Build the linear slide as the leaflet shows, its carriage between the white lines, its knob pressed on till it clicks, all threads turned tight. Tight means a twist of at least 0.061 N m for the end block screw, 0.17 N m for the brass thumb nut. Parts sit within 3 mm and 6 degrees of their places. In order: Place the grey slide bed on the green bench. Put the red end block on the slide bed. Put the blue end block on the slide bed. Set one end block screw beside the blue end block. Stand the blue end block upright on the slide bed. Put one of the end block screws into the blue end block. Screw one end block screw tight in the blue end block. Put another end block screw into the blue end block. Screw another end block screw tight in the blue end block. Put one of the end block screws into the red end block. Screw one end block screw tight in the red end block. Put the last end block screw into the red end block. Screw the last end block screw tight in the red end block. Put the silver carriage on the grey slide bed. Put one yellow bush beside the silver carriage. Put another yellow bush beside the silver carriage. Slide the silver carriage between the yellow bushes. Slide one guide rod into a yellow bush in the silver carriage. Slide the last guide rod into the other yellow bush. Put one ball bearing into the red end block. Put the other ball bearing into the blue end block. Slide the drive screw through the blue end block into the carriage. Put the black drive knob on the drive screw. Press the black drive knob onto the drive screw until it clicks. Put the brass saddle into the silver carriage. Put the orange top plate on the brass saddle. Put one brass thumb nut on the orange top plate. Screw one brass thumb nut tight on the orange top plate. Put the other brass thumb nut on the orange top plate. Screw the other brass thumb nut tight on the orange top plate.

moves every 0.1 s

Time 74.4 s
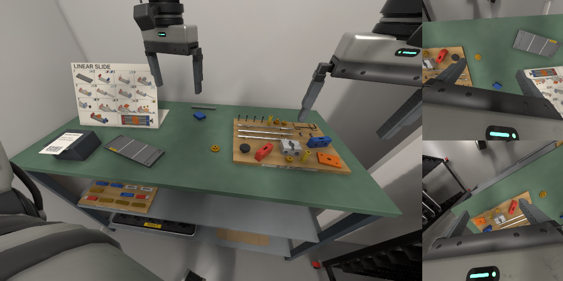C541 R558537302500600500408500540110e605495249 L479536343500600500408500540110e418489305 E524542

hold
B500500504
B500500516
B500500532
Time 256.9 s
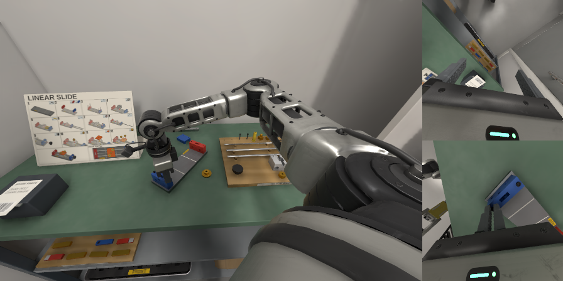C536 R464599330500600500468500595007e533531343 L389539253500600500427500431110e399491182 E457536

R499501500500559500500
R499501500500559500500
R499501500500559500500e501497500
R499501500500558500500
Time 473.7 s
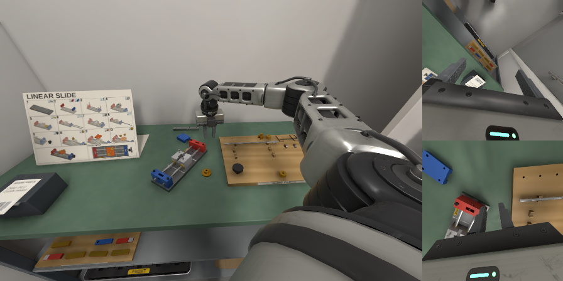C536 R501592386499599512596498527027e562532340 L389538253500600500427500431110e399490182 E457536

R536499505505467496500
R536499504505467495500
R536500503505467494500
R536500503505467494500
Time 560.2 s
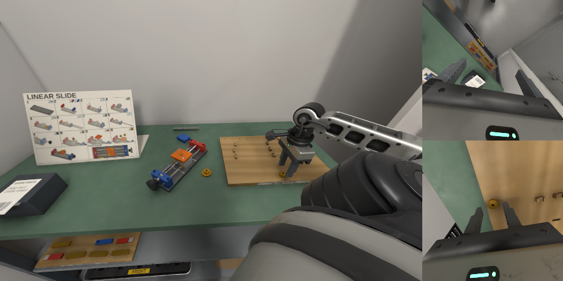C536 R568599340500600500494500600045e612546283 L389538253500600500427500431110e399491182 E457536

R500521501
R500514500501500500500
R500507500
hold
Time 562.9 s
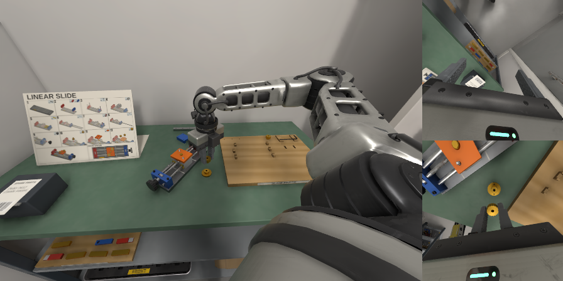C536 R495588343501600499576500565024e566524338 L389538253500600500427499431110e399491182 E457536

R454499503500516501500e455490511
R461503501500514501500
R477502501501509501500
hold
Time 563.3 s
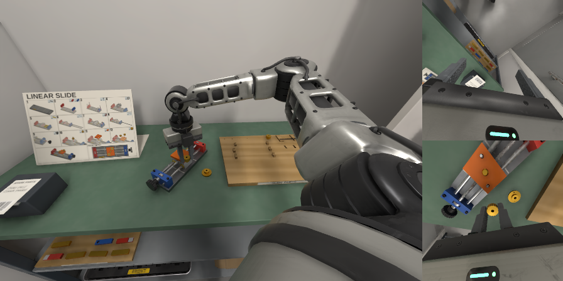C536 R479588343500600499587500549024e550520342 L389538253500600500427500431110e399490182 E457536

R500500500500500500500
R501500500
hold
hold
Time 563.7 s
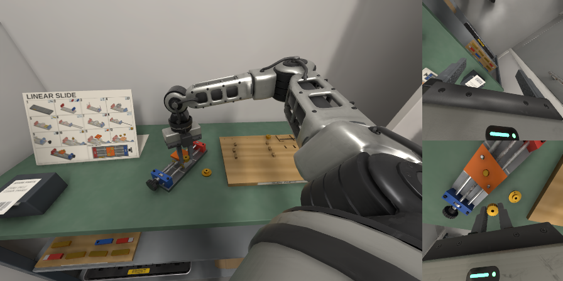C536 R479588344500600499587500549024e549520342 L389538253500600500427500431110e399491182 E457536

hold
R501500500
hold
R501499500
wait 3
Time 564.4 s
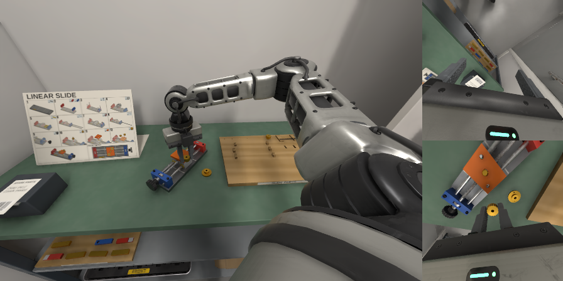C536 R479587344500600500587500549024e550520342 L389538253500600500427500431110e399491182 E457536

R496501507
R493501513
R492501514
R492501512501500501500
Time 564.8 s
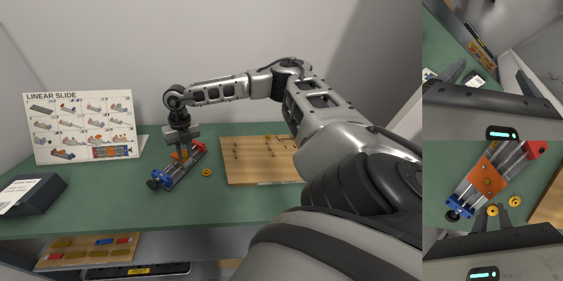C536 R477588348501600499587500549024e547521342 L389538253500600500427500431110e399491182 E457536

R493501511
R494502510
R496504508
R497505505
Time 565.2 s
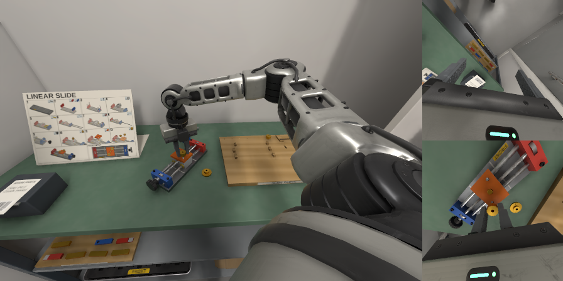C536 R474589352500600500587500549024e545521342 L389538253500600500427500431110e399491182 E457536

R499504503
hold
R500500500
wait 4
R499500499
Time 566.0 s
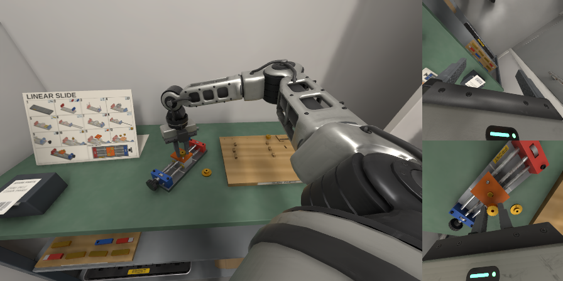C536 R474590353500600500587500549024e544522342 L389538253500600500427500431110e399491182 E457536

hold
hold
hold
R500501500
R500502500
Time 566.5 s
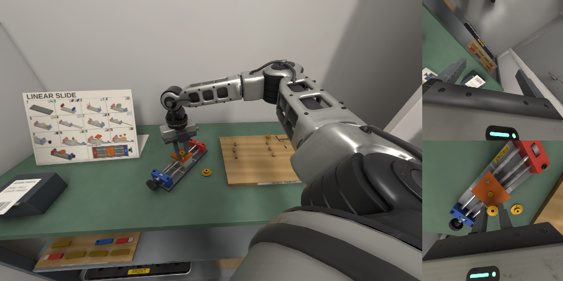C536 R473590353500600500587500549024e544522342 L389538253500600500427500431110e399491182 E457536

R501504500
R501505500
R500504501
hold
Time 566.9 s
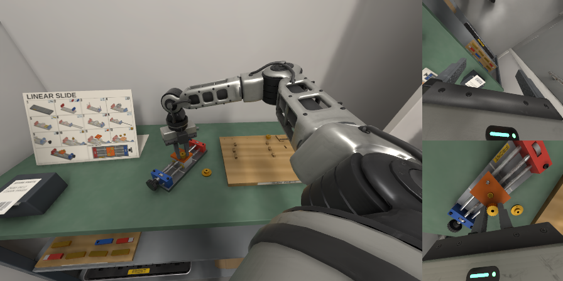C536 R474592353500600500587500549024e543523343 L389538253500600500427500431110e399491182 E457536

hold
hold
R500501500500520500500
R500501501500541500500e498497500
R500501501500548500500
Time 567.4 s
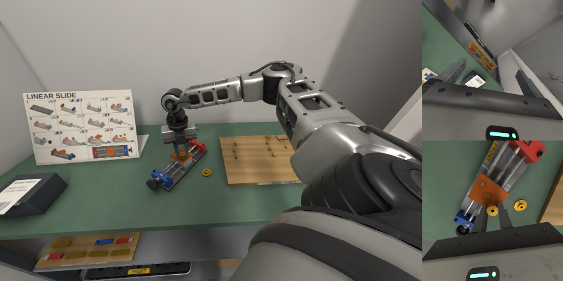C536 R474592353500600500598500521024e543522343 L389538253500600500427500431110e399491182 E457536

R500501500500548500500
R500501500500548500500
R500501500500548500500e499495499
R500501500500548500500
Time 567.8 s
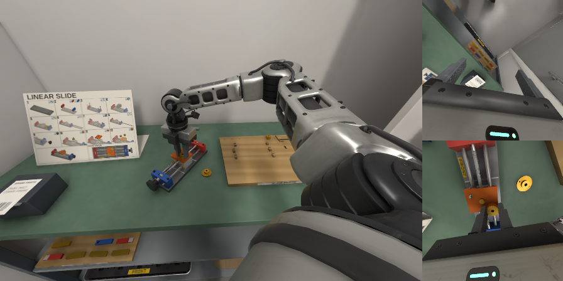C536 R473592353500600500587500451024e543521342 L389538253500600500427500431110e399491182 E457536

R500501500500548500500
R500501500500549500500
R500501500500545500500
R500501500500528500500
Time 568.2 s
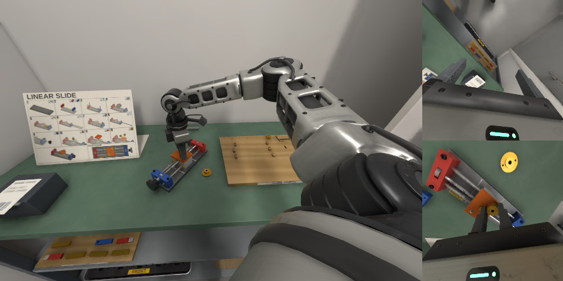C536 R473592353500600500534500406024e543520342 L389538253500600500427500431110e399491182 E457536

R500501500500510500500
hold
hold
R500502500500500500510
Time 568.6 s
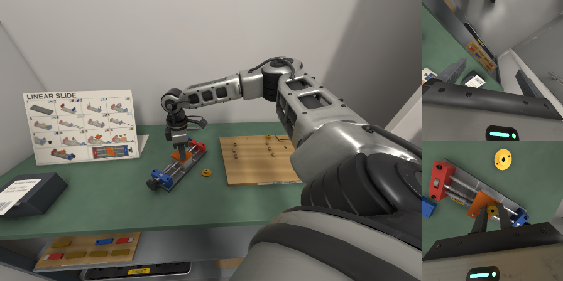C536 R473592353500600500525500403024e543520342 L389538253500600500427500431110e399491182 E457536

R500502500500500500508
R500501500500499500500
hold
R500499500500487500500
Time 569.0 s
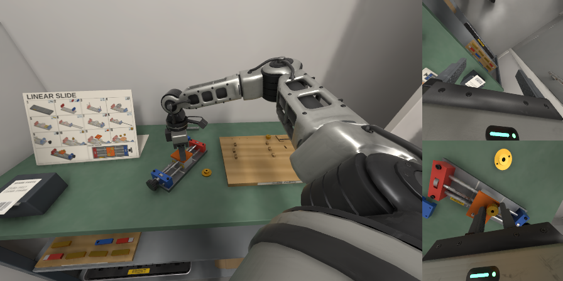C536 R473592353500600500528500404032e543520342 L389538253500600500427500431110e399491182 E457536

R500500500500465500500e500499500
R500500500500449500500
R500500500500444500500
R501500500500444500500
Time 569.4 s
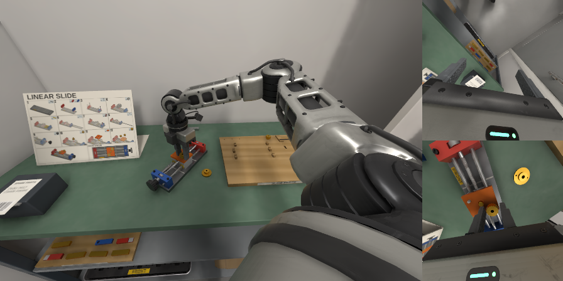C536 R474593353500600500586500449032e543521342 L389539253500600500427500431110e399491182 E457536

R500500501500444500500
R500500500500444500500e500501500
R500500500500444500500
R499500500500444500500
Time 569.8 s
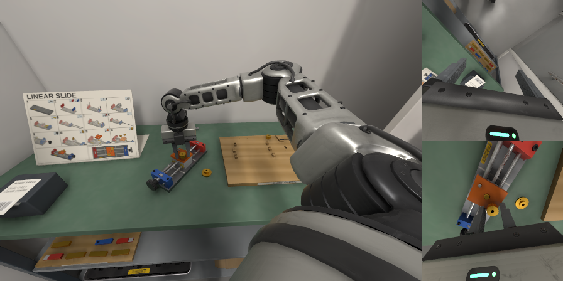C536 R474592353500600500595500530032e543522343 L389538253500600500427500431110e399491182 E457536

R500501500500444500500
R500500500500444500500
R500500500500444500500e501500500
R500500500500444500500
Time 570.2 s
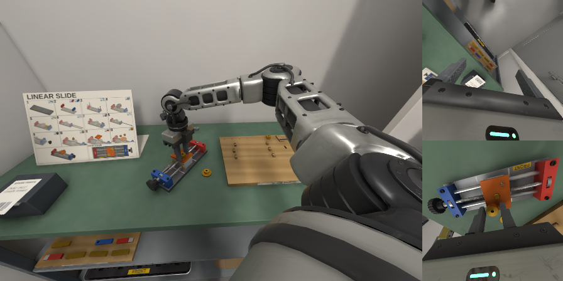C536 R474593353500600500541500591032e543524343 L389538253500600500427500431110e399491182 E457536

R500500500500444500500
R500500500499444500500
R500500500499444500500e500501500
R500500500500444500500
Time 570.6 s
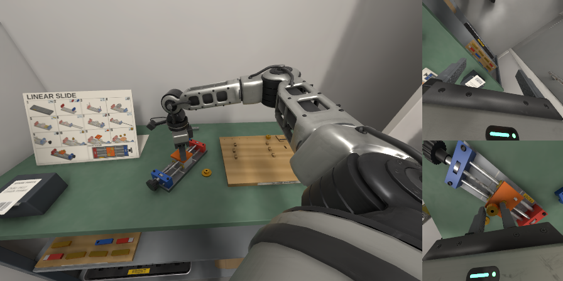C536 R474592353500600500458500591032e544524343 L389538253500600500427500431110e399491182 E457536

R500500500500444501500
R500500500500444500500
R500500500500444500500e500500500
R500500500500457500468
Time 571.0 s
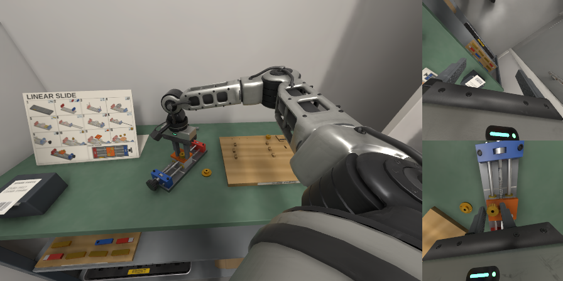C536 R474592353500600500405500531032e544525343 L389538253500600500427500431110e399491182 E457536

R500500500500480500500
R500500500500495500500
hold
R500500500500513500500
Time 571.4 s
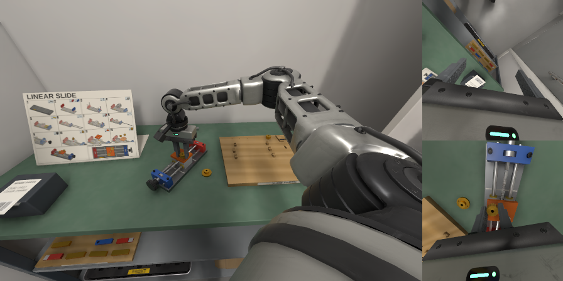C536 R474592353500600500403500524024e544525343 L389538253500600500427500431110e399491182 E457536

R500500500500535500500
R500500500500551500500
R500500500500556500500e498497500
R500500500500556500500
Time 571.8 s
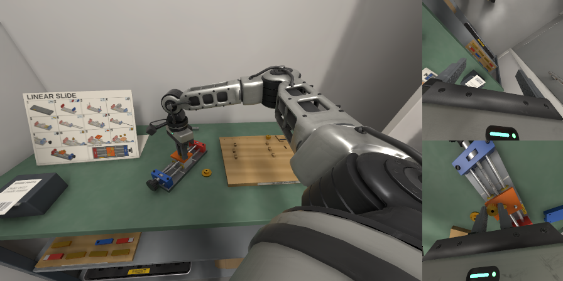C536 R473593353500600500445500584024e544525343 L389538253500600500427500432110e399491182 E457536

R500500500500556500500
R500500500500556500500e500496499
R500500500500556500500
R500500500500556500500
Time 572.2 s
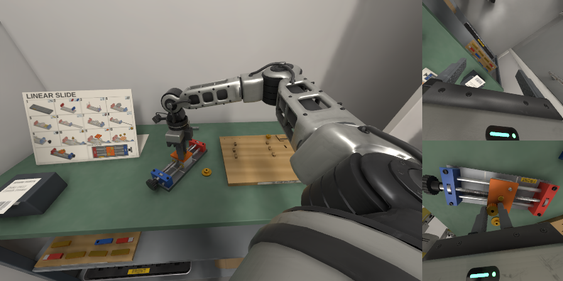C536 R474592353500600500526500597024e544523343 L389538253500600500427500431110e399490182 E457536

R500500500500556500500
R500500500500556500500
R500500500500556500500e499497500
R500500500500556500500
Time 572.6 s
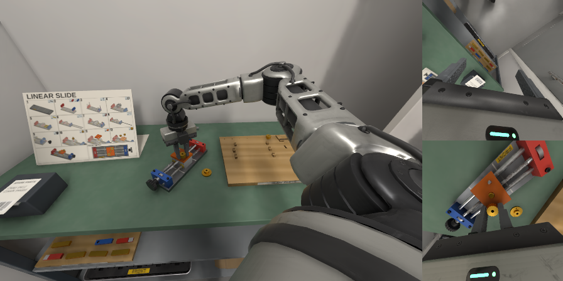C536 R473592353500600500584500554024e544523343 L389538253500600500427500432110e399490182 E457536

R500501500500556500500
R500501500500556500500e499494499
R501501500500556500500
R501501500500556500500
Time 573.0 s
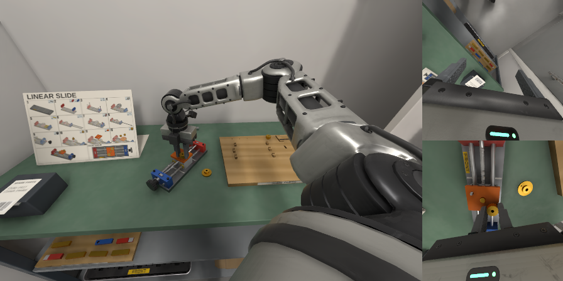C536 R474592353500600500593500463024e543521342 L389538253500600500427500431110e399491182 E457536

R501501500499556500500
R500501500499556500500
R500501500500556499500
R500501500500544499500
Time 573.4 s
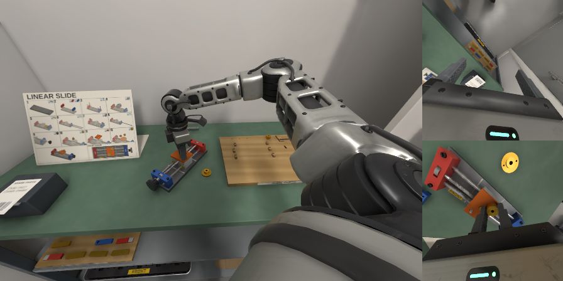C536 R473592353500600500536500407024e543521342 L389538253500600500427500431110e399491182 E457536

R500501500500521500500e500495499
R500501500500505500500
hold
hold
R500501500500500500510
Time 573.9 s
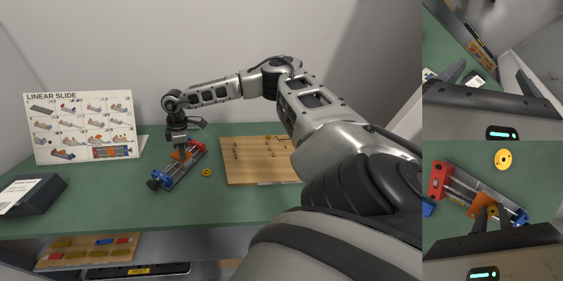C536 R473592353500600500526500403024e542519342 L389538253500600500427500431110e399491182 E457536

R500501500500500500508
hold
R500499500
R500499500500487500500
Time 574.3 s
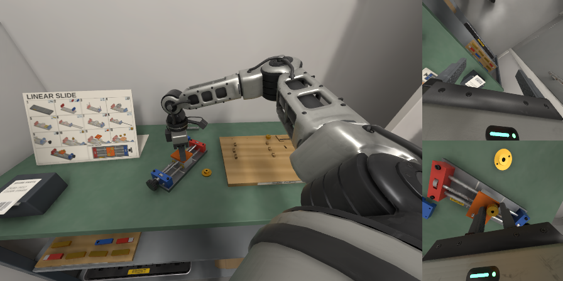C536 R474593353500600500525500403032e542520342 L389538253500600500427500431110e399491182 E457536

R500499500500465500500
R500500500500449500500
R500500500500444500500
R500500500500444500500
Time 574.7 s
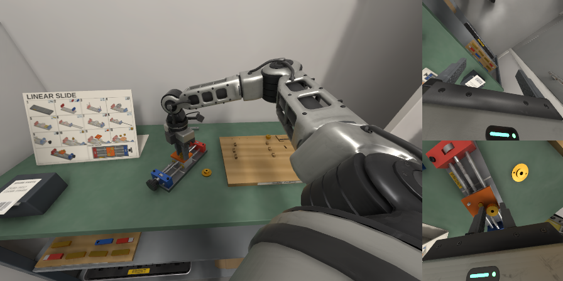C536 R474592353500600500580500440032e543521342 L389538253500600500427500431110e399491182 E457536

R500500500500444500500e501500500
R500501500500444500500
R500500500500444500500
R500500500500444500500
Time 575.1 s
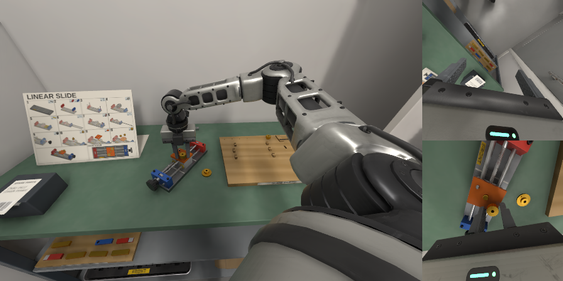C536 R474593353500600500598500520032e543522343 L389538253500600500427500431110e399491182 E457536

R500500500500444500500
R500500500500444500500
R500500500500444500500e500500500
R500500500500444500500
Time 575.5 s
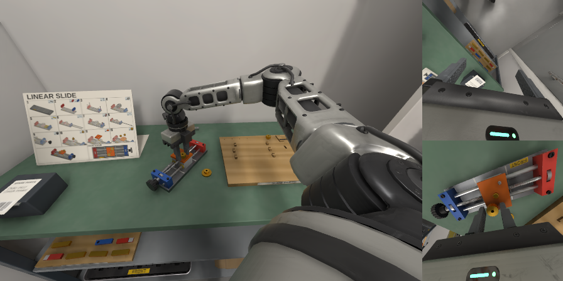C536 R474593353500600500550500587032e543524343 L389538253500600500427500431110e399491182 E457536

R500500500500444500500
R500500500499444500500
R500500500499444500500
R500500500500444500500e500500500
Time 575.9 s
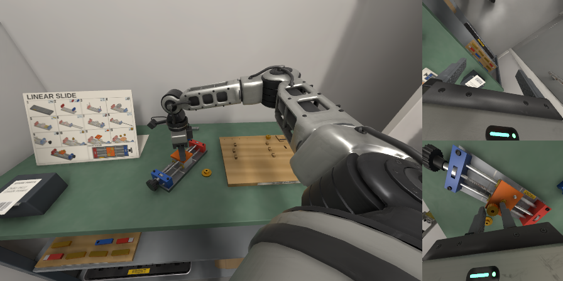C536 R474593353500600500468500595032e544525343 L389538253500600500427500431110e399491182 E457536

R500500500500444500500
R500500500500444501500
R500501500500444501500
R500500501500457500468
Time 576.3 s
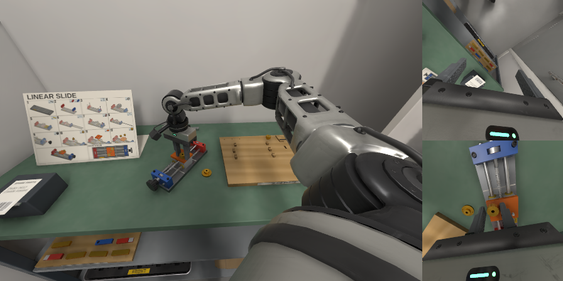C536 R474593353500600500408500539032e544526343 L389538253500600500427500431110e399491182 E457536

R500500500500479500500e497498500
hold
hold
R500500500500513500500
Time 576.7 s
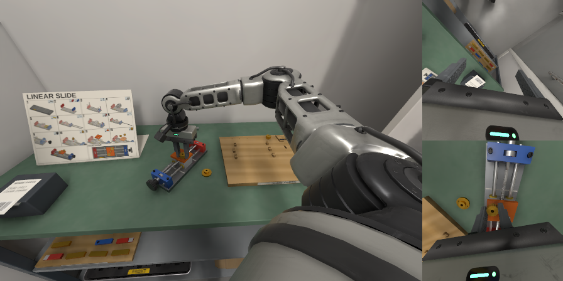C536 R474593353500600500402500521024e544525343 L389538253500600500427500431110e399491182 E457536

R500500500500536500500
R500500500500551500500
R500500500500555500500
R500500500500556500500e497497500
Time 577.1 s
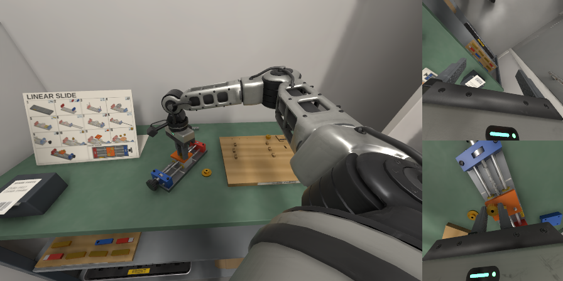C536 R474593353500600500436500577024e544525343 L389538253500600500427500431110e399491182 E457536

R500500500500556500500
R500500500500556500500
R500500500500556500500e497497500
R500500500500556500500
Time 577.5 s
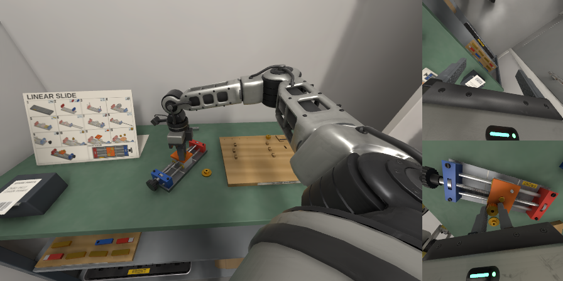C536 R474593353500600500515500599024e544524343 L389538253500600500427500431110e399491182 E457536

R500500500500556500500
R500500501500556500500
R500500501499556500500e499494499
R500500500500556500500
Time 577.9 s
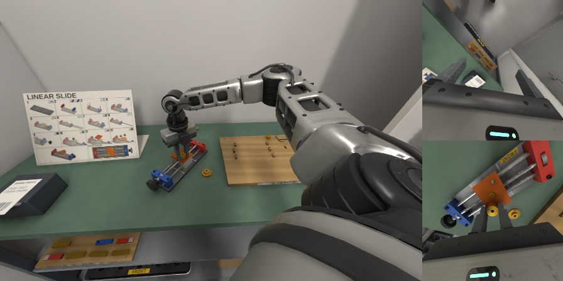C536 R474593353500600500584500554024e543523343 L389538253500600500427500431110e399491182 E457536

R500501500500556499500
R500500500500556500500
R500500500500557500500
R500500500500556500500
